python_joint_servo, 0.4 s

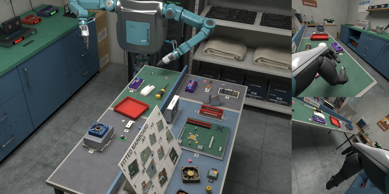R joints 38 88 -29 133 77 -57 23, 407 -309 1012, 0 1 -100, 90 43 0, 72, tips 15 -12 123, 15 106 124, 6 44 74. L joints 6 78 -25 120 110 -28 6, 383 228 915, -19 -69 -70, -97 26 1, 15, tips 18 -26 107, 17 -68 108, 6 -44 74. Torso joints 305. Base. Camera 2264 649 1987, -79 -21 -58, -27 96 1
right.servo_j([0.667, 1.539, -0.511, 2.325, 1.341, -1.001, 0.395])
right.gripper.move(0.072)
right.move_thumb(0.015, -0.012, 0.123)
right.move_index(0.015, 0.106, 0.124)
right.move_middle(0.006, 0.044, 0.074)
left.servo_j([0.102, 1.354, -0.429, 2.086, 1.920, -0.486, 0.099])
left.gripper.move(0.015)
left.move_thumb(0.018, -0.026, 0.107)
left.move_index(0.017, -0.068, 0.108)
left.move_middle(0.006, -0.044, 0.074)
torso.move(0.305)
base.move(0.000, 0.000, 0.000)

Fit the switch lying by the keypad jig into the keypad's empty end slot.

right.servo_j([0.666, 1.540, -0.511, 2.325, 1.342, -0.999, 0.395])
right.move_index(0.015, 0.105, 0.124)
right.move_middle(0.006, 0.043, 0.074)
left.servo_j([0.242, 1.196, -0.526, 2.017, 1.758, -0.567, 0.197])
left.gripper.move(0.014)
left.move_index(0.017, -0.067, 0.108)
